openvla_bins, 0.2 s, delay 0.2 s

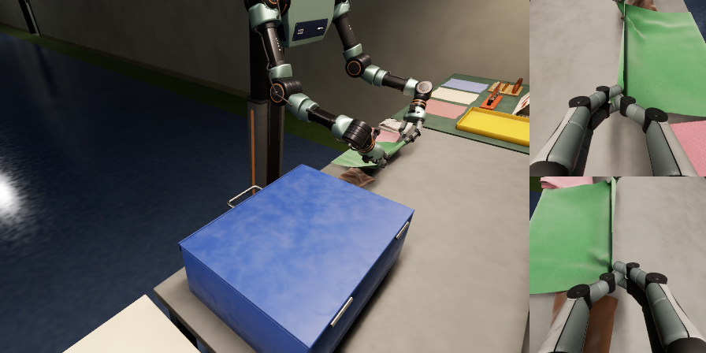R 425 -52 1149, 57 35 74, 73 19 -65, 0, tips 0 0 144, 12 2 147, -12 3 148. L 601 -156 1313, -38 91 -15, -73 -19 66, 0, tips 0 0 144, 12 -2 147, -12 0 145. Base. Camera 1458, 0 -84 -54

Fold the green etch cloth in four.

136 135 124 128 129 128 0 128 128 128 128 128 128 128 128 128 136 134 124 127 129 126 0 128 128 128 128 128 128 128 128 128 128 128 128
